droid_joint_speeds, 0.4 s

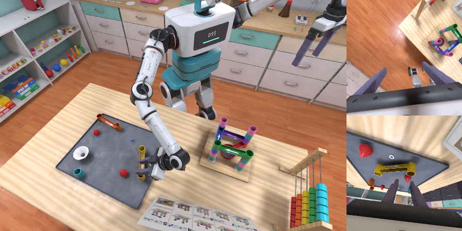R joints 76 45 -102 53 -113 105 -37, 424 -567 95, -50 -54 -68, 73 -68 0, 40. L joints 137 32 -122 73 -52 99 -147, 496 245 439, 0 0 -100, 0 -100 0, 128. Torso joints 340. Base. Camera 796 -585 899, -54 30 -78, 50 87 -2

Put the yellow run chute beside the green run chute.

[0.00, 0.26, 0.26, 0.06, 0.31, -0.06, 0.29, 0.69, 0.00, 0.00, 0.00, 0.00, 0.00, 0.00, 0.00, 0.00, 0.000, 0.000, 0.000, 0.000]
